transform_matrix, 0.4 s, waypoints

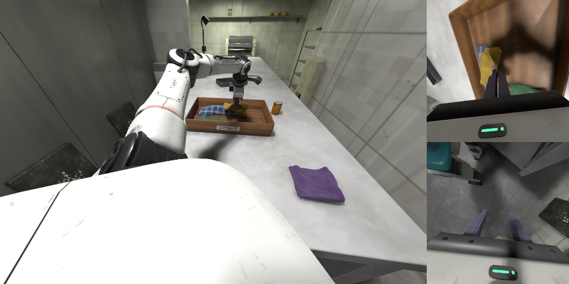R 320 -275 129, 0 0 -100, 100 0 0, 61. L 462 783 104, 20 43 -88, -38 -80 -47, 4. Base. Head 72 38. Camera 97 82 443, 24 75 -62, 95 -31 0
right matrix: -0.005 1.000 0.000 0.320 1.000 0.005 -0.001 -0.275 -0.001 0.000 -1.000 0.129; gripper: 0.061
left matrix: 0.905 -0.376 0.198 0.462 -0.425 -0.798 0.428 0.783 -0.002 -0.471 -0.882 0.104; gripper: 0.004
base: 0.000 0.000 0.000
head: 1.257 0.663

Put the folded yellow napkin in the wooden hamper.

right matrix: -0.005 1.000 0.000 0.320 1.000 0.005 -0.002 -0.275 -0.002 0.000 -1.000 0.129
left matrix: 0.905 -0.416 0.091 0.436 -0.426 -0.883 0.199 0.726 -0.003 -0.218 -0.976 0.069; gripper: 0.005
